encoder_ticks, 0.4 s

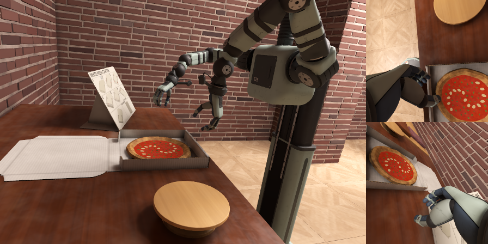R joints 98 79 71 116 35 3 -91, 476 -273 938, 11 8 -99, 81 58 14, 34, tips 13 16 105, 18 62 106, 4 63 105, -11 63 102. L joints 135 20 41 126 39 -13 141, 423 106 968, 50 -49 -72, 50 -52 70, 44, tips 12 -11 104, 18 -68 105, 3 -68 105, -10 -68 102. Torso joints 757. Base. Camera 745 879 1207, -30 -91 -29, -95 29 10
3163,2941,2861,3368,2443,2082,1012,34,13,16,105,18,62,106,4,63,105,-11,63,102,3582,2280,2518,3481,2497,1906,3647,44,12,-11,104,18,-68,105,3,-68,105,-10,-68,102,757,0,0,2048

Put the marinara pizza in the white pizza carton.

3164,2942,2861,3369,2444,2083,1012,34,13,16,105,18,62,106,3,62,105,-10,63,102,3583,2281,2517,3480,2496,1906,3646,44,13,-11,104,18,-68,105,3,-68,105,-10,-68,102,757,0,0,2048
